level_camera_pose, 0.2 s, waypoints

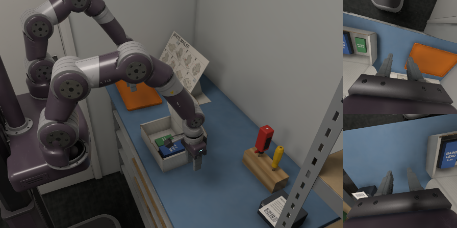R 93 795 709, 7 100 1, -47 3 88, 39. L -177 747 1138, 5 100 2, -45 0 89, 40. Base. Camera 956, 1 63 78, 100 -1 0
R523699427507600501453503588039 L456687534505600502455500589040 B500500500

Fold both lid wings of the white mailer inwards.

R524699425507600502453502589039 L457686532505600503455499589040 B498476503
